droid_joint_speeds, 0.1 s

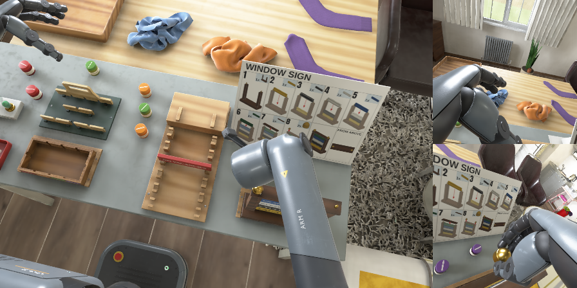R joints 111 118 -117 120 -116 67 -106, 460 -437 1131, 0 0 -100, 70 -71 0, 18, tips 16 29 123, 25 64 124, 6 62 124, -13 42 57. L joints 47 57 -14 113 -119 75 -96, 576 80 1317, 24 -70 -67, -94 -35 3, 96, tips 17 13 122, 29 -106 123, 6 -107 125, -18 -107 121. Torso joints 777. Base. Camera 197 -344 1858, 35 8 -93, 21 -98 0

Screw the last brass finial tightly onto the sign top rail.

[-0.10, 0.71, 0.04, -0.25, 0.19, -0.42, -1.15, 0.97, 0.000, 0.000, 0.000, 0.000, 0.000, 0.000, 0.000, 0.000, 0.000, 0.000, 0.000, 0.000, 0.00, 0.00, 0.00, 0.01, 0.00, 0.01, 0.01, 0.00, 0.000, 0.000, 0.000, 0.000, 0.000, 0.000, 0.000, 0.000, 0.000, 0.000, 0.000, 0.000, -0.001, 0.000, 0.000, 0.00]
